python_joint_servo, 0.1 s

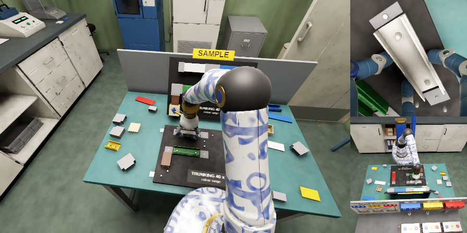R joints -18 31 2 108 -3 40 82, 482 152 889, 1 0 -100, 50 -87 1, 49, tips 0 -31 146, 31 18 147, -26 13 146. Torso joints 531. Base. Camera 17 161 1553, 65 8 -76, 12 -99 0
arm.servo_j([-0.317, 0.544, 0.041, 1.881, -0.045, 0.705, 1.436])
arm.gripper.move(0.049)
arm.move_thumb(0.000, -0.031, 0.146)
arm.move_index(0.031, 0.018, 0.147)
arm.move_middle(-0.026, 0.013, 0.146)
torso.move(0.531)
base.move(0.000, 0.000, 0.000)

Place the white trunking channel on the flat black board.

arm.servo_j([-0.318, 0.541, 0.041, 1.880, -0.045, 0.709, 1.437])
arm.gripper.move(0.050)
arm.move_thumb(0.000, -0.033, 0.146)
arm.move_index(0.032, 0.019, 0.147)
arm.move_middle(-0.027, 0.014, 0.146)
